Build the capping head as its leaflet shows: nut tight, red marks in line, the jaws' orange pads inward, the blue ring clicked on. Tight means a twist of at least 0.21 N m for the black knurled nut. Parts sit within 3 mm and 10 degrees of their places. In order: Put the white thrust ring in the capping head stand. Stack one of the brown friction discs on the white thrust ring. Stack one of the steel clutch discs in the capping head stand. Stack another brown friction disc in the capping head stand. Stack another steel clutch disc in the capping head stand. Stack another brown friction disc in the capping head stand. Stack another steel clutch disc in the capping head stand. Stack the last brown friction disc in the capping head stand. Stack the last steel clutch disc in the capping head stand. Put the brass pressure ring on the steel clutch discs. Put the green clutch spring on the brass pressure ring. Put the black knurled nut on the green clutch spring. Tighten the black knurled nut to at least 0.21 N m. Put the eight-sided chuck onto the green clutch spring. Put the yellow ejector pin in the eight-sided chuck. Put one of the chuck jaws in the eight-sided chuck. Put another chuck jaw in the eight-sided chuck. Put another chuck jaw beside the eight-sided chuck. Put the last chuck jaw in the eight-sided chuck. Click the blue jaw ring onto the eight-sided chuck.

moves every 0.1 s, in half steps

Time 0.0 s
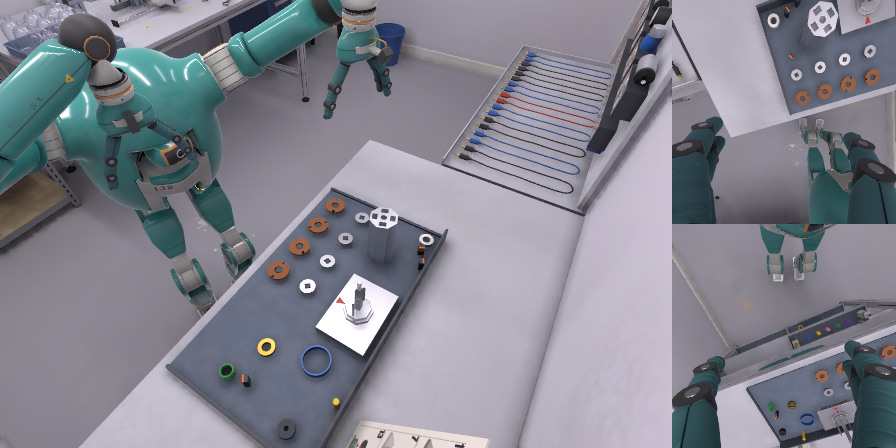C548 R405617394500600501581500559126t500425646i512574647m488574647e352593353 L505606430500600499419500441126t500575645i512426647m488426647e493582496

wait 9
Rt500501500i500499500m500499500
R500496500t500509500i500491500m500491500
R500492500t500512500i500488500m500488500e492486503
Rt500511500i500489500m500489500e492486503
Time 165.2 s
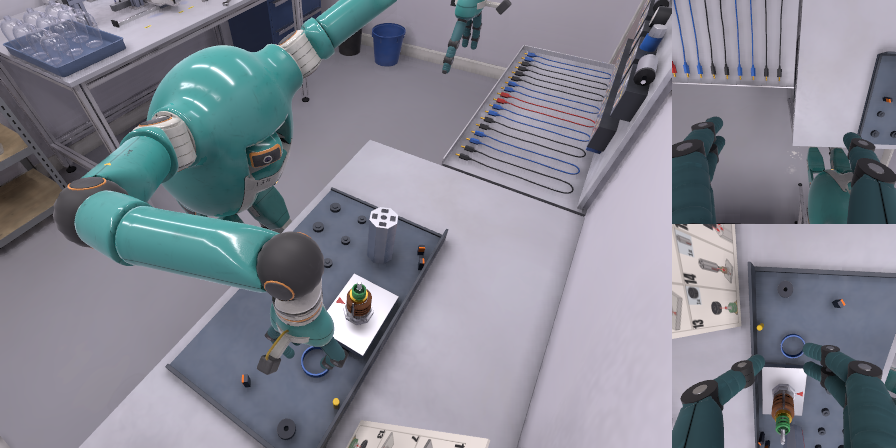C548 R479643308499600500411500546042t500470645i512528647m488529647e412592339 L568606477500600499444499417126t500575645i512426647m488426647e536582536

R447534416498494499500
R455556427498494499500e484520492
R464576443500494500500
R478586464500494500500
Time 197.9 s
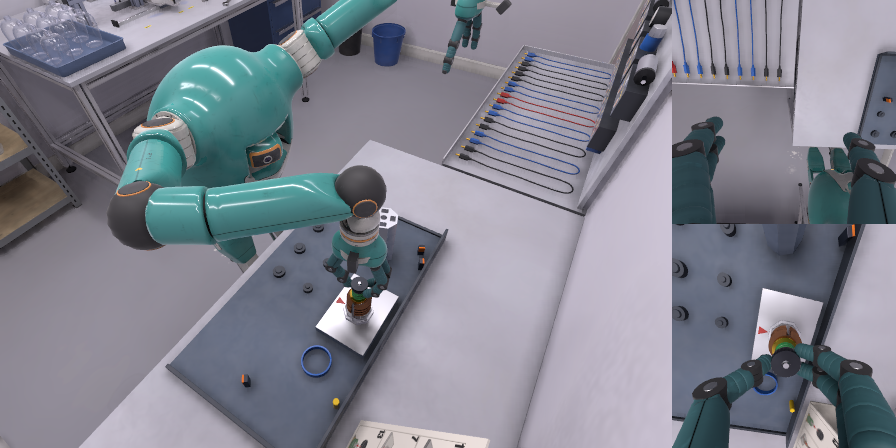C548 R502649345500600500592500461022t500480645i512520646m488519646e427595341 L569606477500600499444500417126t500575645i512426647m488426647e536582536

R501500503502612501500
R501500503500616500500e500488504
R501500503500616500500
R504500502501614498500
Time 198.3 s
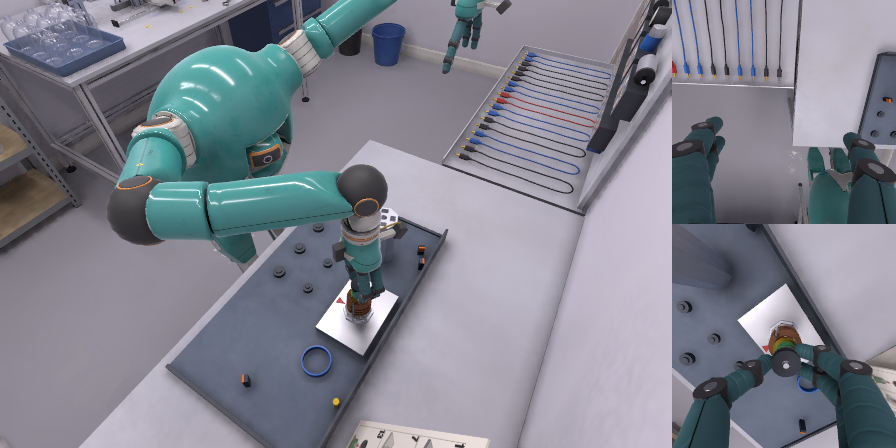C548 R502649346500600500531500405022t500480645i512520646m488520646e427594342 L569606477500600499444500417126t500575645i512426647m488426647e536582536

R504500502503614499500e502488505
R502500501503614499500
R502500501500616500500
R502500501500616500500e501484507
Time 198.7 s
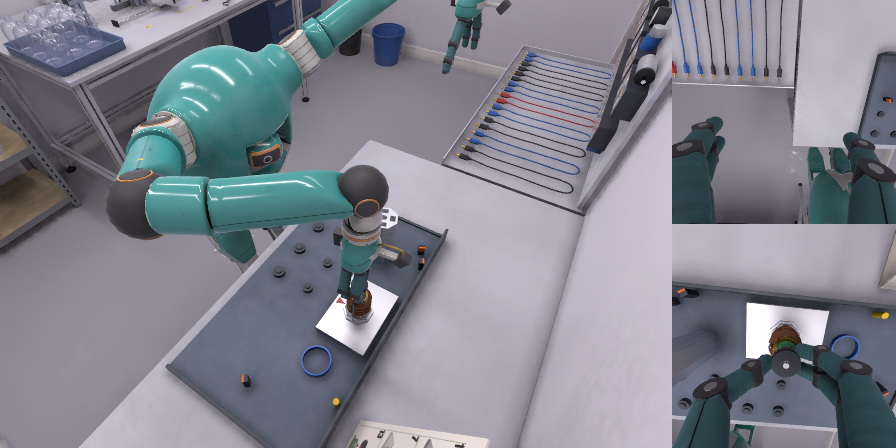C548 R503649346500600500448500414022t500480645i512520646m488520646e428591343 L569606477500600499444500417126t500575645i512426647m488426647e536582536

R502500501503614499500
R503500499503616499500
R503500499501616498500
R500500500500616500500e499486506
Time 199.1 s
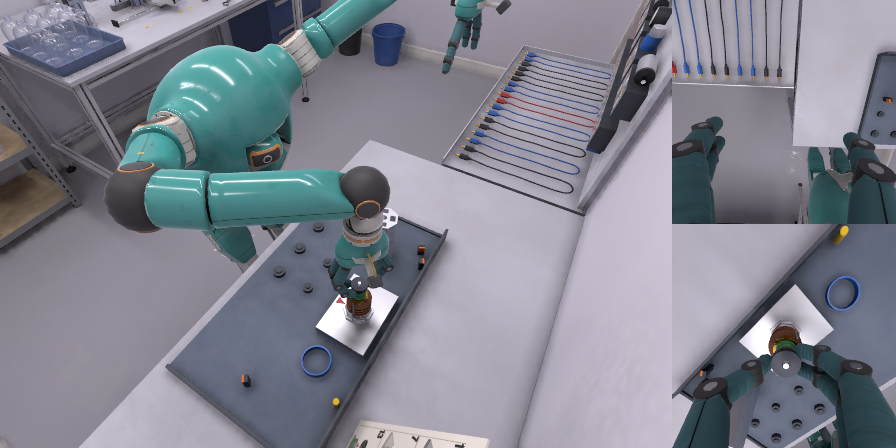C548 R503649345500600500401500484022t500480645i512520646m488520646e428589344 L568606477500600499444500417126t500575645i512426647m488426647e536582536

R500500500500616500500
R500500500503616499500
R500500500501614498500e499486506
R500500500500616500500
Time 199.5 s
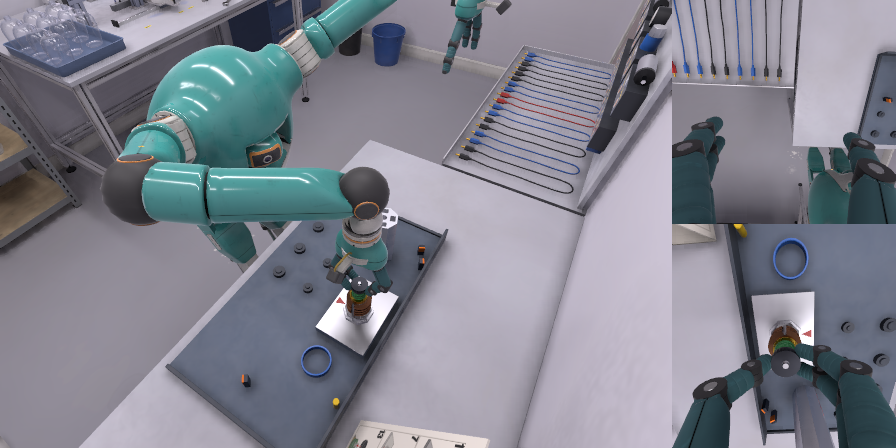C548 R503649345500600500424500565022t500480645i512520646m488519646e428586345 L568606477500600499444500417126t500575645i512426647m488426647e536582536

R500500500500614500500
R500500500503614499500e498486508
R497500501501614498500
R499500502500616500500
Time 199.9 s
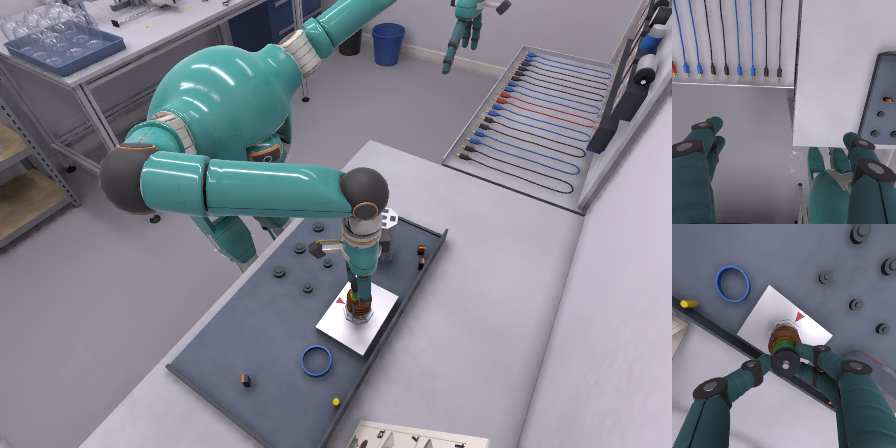C548 R502650345500600500500500600022t500480645i512519646m488519646e428583347 L568606477500600499444500417126t500575645i512426647m488426647e536582536

R499500502502614501500
R499500502501614498500e501480512
R499500502501614498500
R498500504500608500500
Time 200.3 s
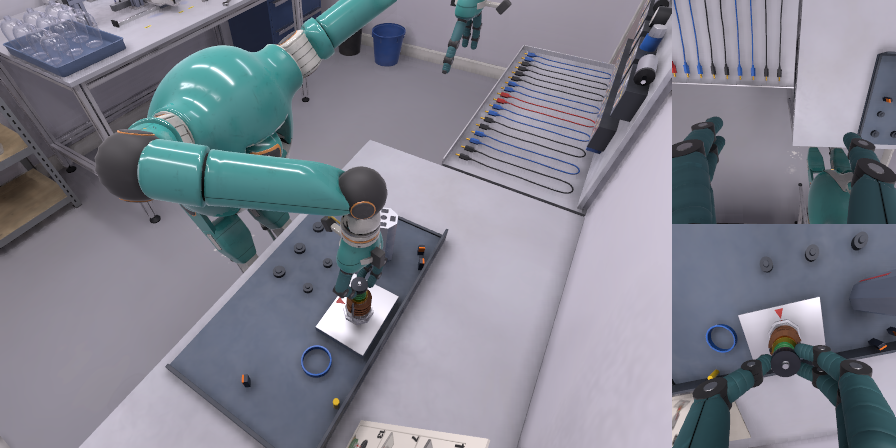C548 R502650345500600500576500565022t500480645i512519646m488519646e428579349 L568606477500600499444500417126t500575645i512426647m488426647e536582536

R499500502502568501500
R499500502502524501500
R499500502500504500500
hold
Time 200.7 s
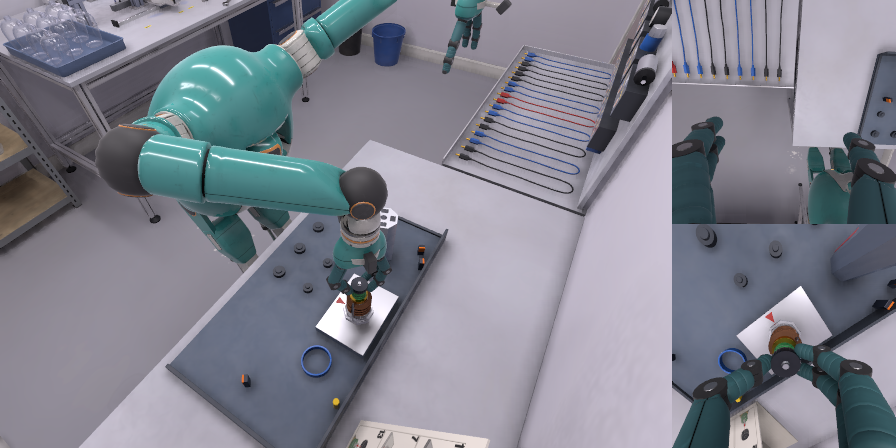C548 R502650345500600500592500539022t500480645i512519646m488519646e428578350 L569606477500600499444500417126t500575645i512426647m488426647e536582536

Rt500511496i500491497m500491497
R500500500t500504499i500497499m500497499
Rt500499500i500501500m500501500
Rt500498500i500502500m500502500
Rt500497500i500503500m500503500
Rt500497500i500503500m500503500
hold
Ri500502500m500502500
Rt500499500
Ri500501500m500501500
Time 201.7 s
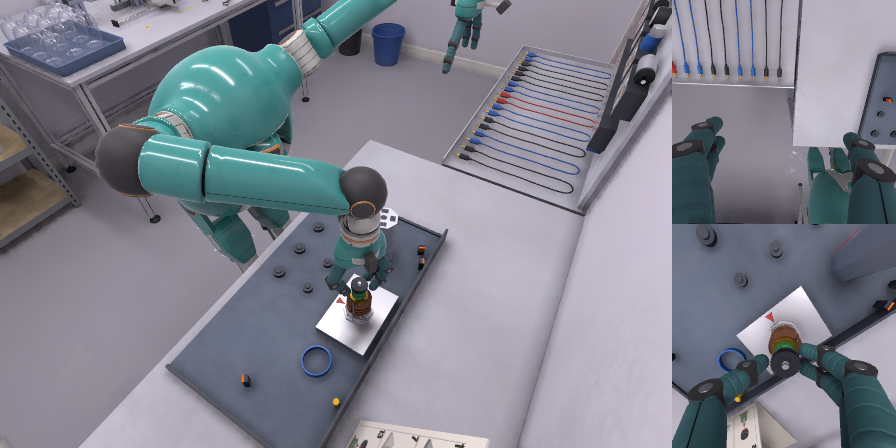C548 R502650345500600500592500539032t500475646i512524646m488524646e428578350 L569606477500600499444500417126t500575645i512426647m488426647e536582536

R499500497500492500500t500499500
R499500497500452500500
R501500498500410500500
R501500498500388500500e499512493
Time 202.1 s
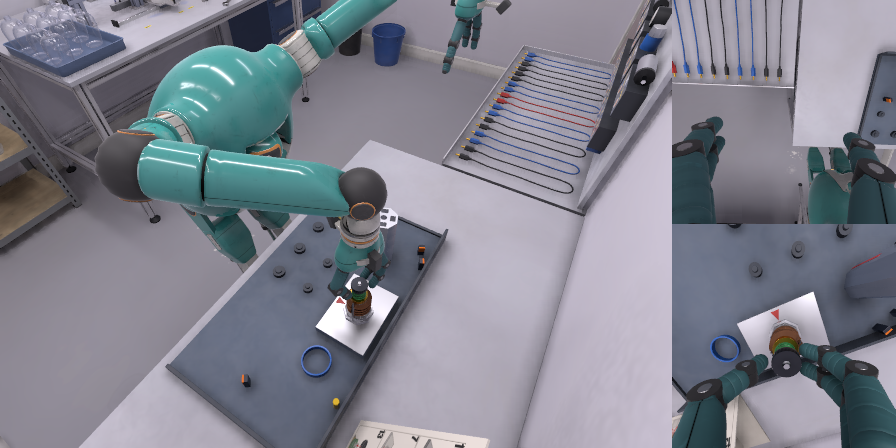C548 R502650345500600500573500568033t500474646i512524646m488524646e428580349 L569606477500600499444500417126t500575645i512426647m488426647e536582536

R503500499498384499500
R502500501498386499500
R502500501497386501500
R503500499499384502500
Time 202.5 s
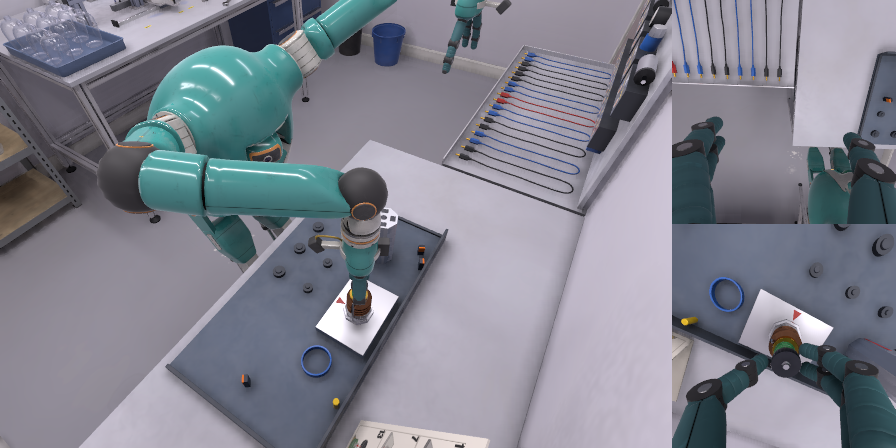C548 R502650345500600500495500600034t500474646i512524646m488525646e428583347 L568606477500600499444500417126t500575645i512426647m488426647e536582536

R503500499500384500500e501512494
R502500501498386499500
R501500503498384499500
R501502503499384502500
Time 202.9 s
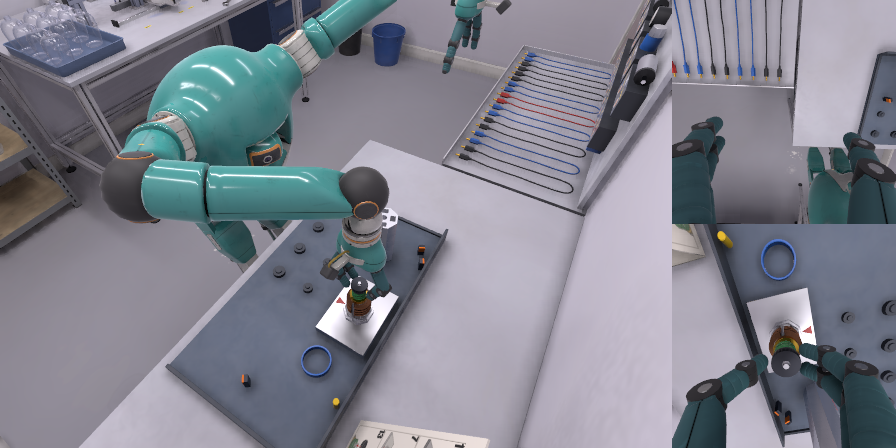C548 R503649345500600500421500561034t500474646i512524646m488525646e428587345 L568606477500600499444500417126t500575645i512426647m488426647e536582536

R502500501499386502500e502510496
R502500501498386499500
R501500503498384499500
R499500502500386500500
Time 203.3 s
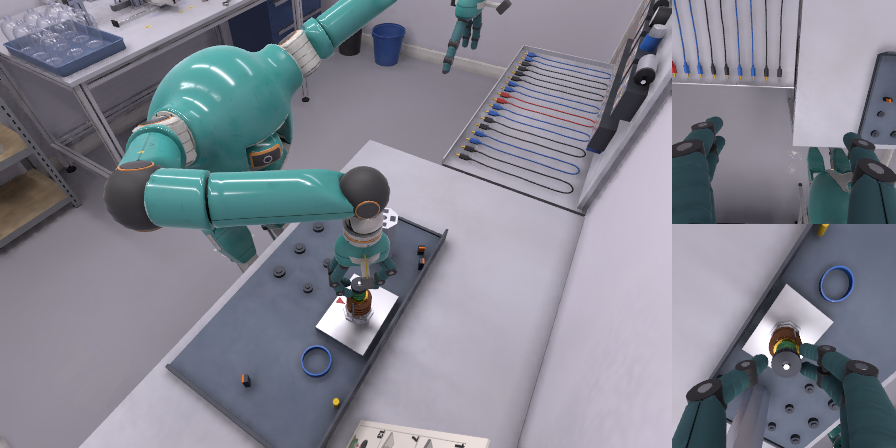C548 R503650345500600500402500479034t500474646i512524646m488525646e428589344 L569606477500600499444500417126t500575645i512426647m488426647e536582536

R499500502500384500500e496508495
R497500501498384499500
R497500501497384501500
R497502501499384502500
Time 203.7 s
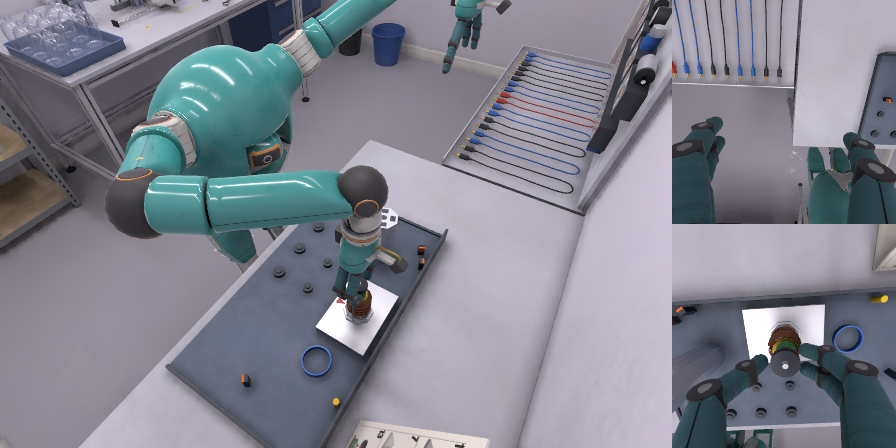C548 R502650345500600500453500412034t500474646i512524646m488525646e428592343 L568606477500600499444500417126t500575645i512426647m488426647e536582536

R497500501500386500500e500510496
R498500499498384499500
R498500499498386499500e499504497
R498500499499386502500
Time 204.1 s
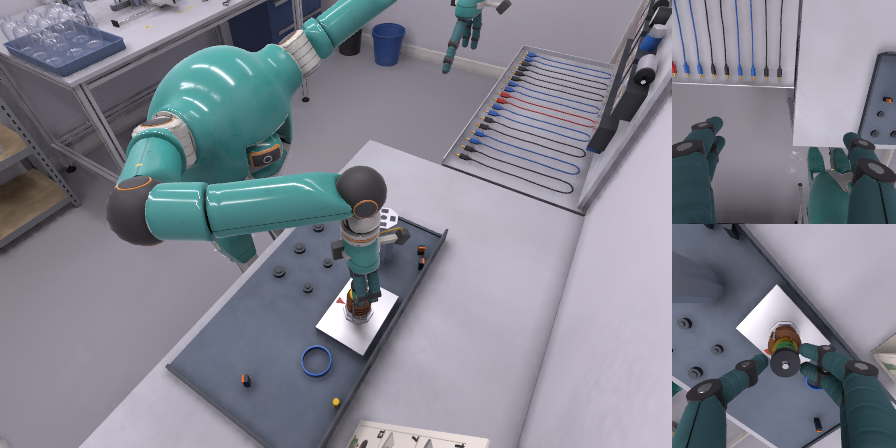C548 R502650345500600500536500407034t500474646i512524646m488525646e427594342 L568606477500600499444500417126t500575645i512426647m488426647e536582536

R498498499499384502500
R498502499499384502500
R499500497500392500500
R500500500500434500500e500502500
